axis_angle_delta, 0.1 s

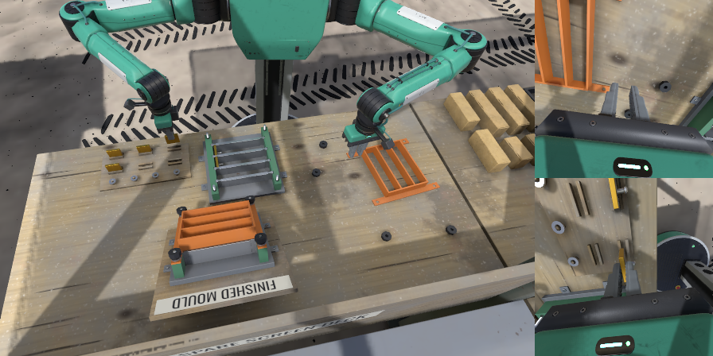R 461 -367 88, 0 1 -100, -98 -21 0, 7. L 556 243 115, 0 0 -100, 29 -96 0, 19. Base. Camera 1188 -58 953, -54 2 -84, 1 100 1

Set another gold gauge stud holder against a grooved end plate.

right position: 0.4 3.2 2.7; rotation: 0.01 0.01 1.00 9.0; gripper: 0.0
left position: 0.0 0.0 0.0
base: 0.0 0.0 0.0
